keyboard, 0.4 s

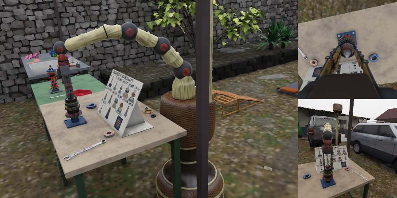R -530 465 1457, 1 100 0, -36 0 93, 49. Base. Camera 670, -3 35 94, 100 7 0

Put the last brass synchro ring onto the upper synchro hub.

> d27 r73 w4 e3 z35
